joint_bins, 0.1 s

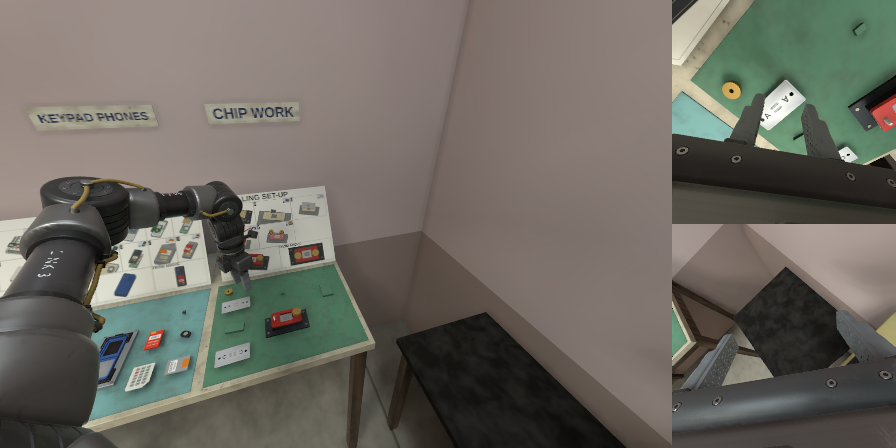R joints 96 86 -66 133 -68 -3 -48, 478 -417 292, 71 25 -66, 19 -97 -16, 110. L joints 107 57 -123 81 -72 12 -80, 522 529 76, 0 -1 -100, -24 -97 1, 42. Torso joints 691. Base. Camera 133 37 609, 79 35 -50, 41 -91 0

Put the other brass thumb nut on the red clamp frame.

128 128 128 128 128 128 128 255 123 129 131 112 127 130 148 97 128 128 128 128
